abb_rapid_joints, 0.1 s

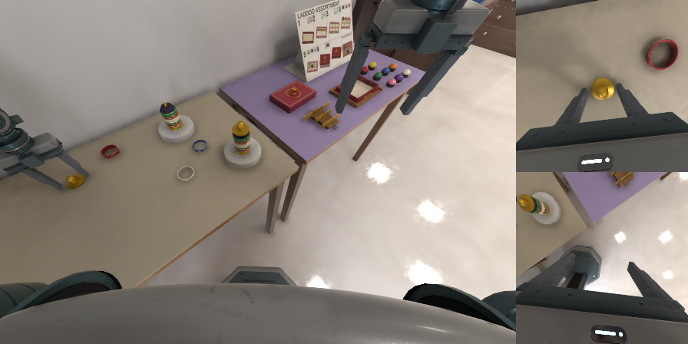R joints 118 48 -91 120 -64 98 -107, 470 -227 319, 0 0 -100, 0 -100 0, 128. L joints 98 88 -113 96 -92 75 -131, 446 653 21, 0 0 -100, 65 -76 0, 70. Torso joints 656. Base. Camera 125 4 570, 56 2 -83, 3 -100 0
T_ROB_R: MoveAbsJ [118.1,48.3,-90.6,119.8,-63.5,98.1,-106.7], vmax, fine, tool0;
T_ROB_R: g_MoveTo 128.0;
T_ROB_L: MoveAbsJ [98.2,88.1,-112.6,96.4,-91.6,75.4,-130.9], vmax, fine, tool0;
T_ROB_L: g_MoveTo 70.1;
Set_torso [656.3];
Set_base [0.0,0.0,0.0];

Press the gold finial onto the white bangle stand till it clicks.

T_ROB_L: MoveAbsJ [98.2,88.1,-112.7,96.4,-91.5,75.3,-131.1], vmax, fine, tool0;
Set_base [-0.2,0.0,0.0];
